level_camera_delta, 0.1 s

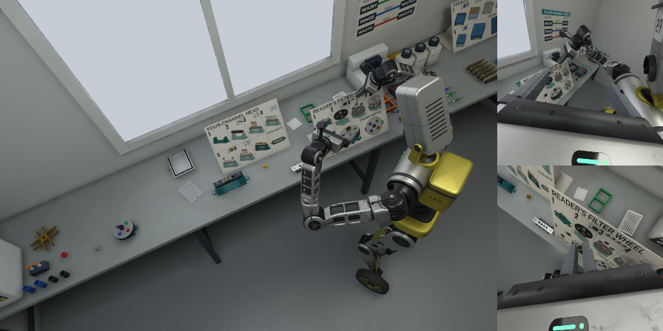R 347 1264 1176, -48 86 18, 35 0 94, 11. L 201 1070 834, 61 25 75, 78 -3 -63, 110. Base. Camera 1629, -12 83 54, 99 15 0

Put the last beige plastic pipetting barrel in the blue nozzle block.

R500500500500500500489 L500500501500500500500 B500500556
